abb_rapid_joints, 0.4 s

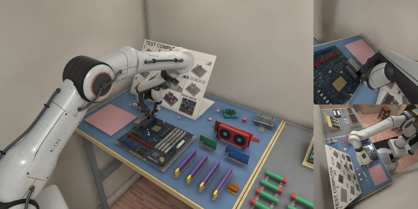R joints -13 47 61 3 102 -146, 650 256 54, 0 0 -100, -48 88 0, 10, tips 21 50 177, 34 82 178, 9 82 178, -14 57 94, -30 56 84. Torso joints 406. Base. Camera 165 -453 667, 49 67 -56, 79 -61 -4
MoveAbsJ [-12.5,47.1,61.1,3.4,102.3,-145.5], vmax, fine, tool0;
g_MoveTo 10.3;
Set_thumb [21.5,50.4,177.1];
Set_index [34.2,82.3,177.8];
Set_middle [9.3,81.6,178.2];
Set_ring [-13.9,56.9,93.8];
Set_little [-30.1,55.6,84.4];
Set_torso [405.6];
Set_base [0.0,0.0,0.0];

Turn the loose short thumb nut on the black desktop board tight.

MoveAbsJ [-11.5,32.0,86.1,25.2,65.4,-110.7], vmax, fine, tool0;
g_MoveTo 0.0;
Set_thumb [22.3,64.2,173.0];
Set_index [33.2,78.4,177.1];
Set_middle [8.6,75.6,176.1];
Set_ring [-13.9,58.0,89.8];
Set_little [-30.1,55.6,81.4];
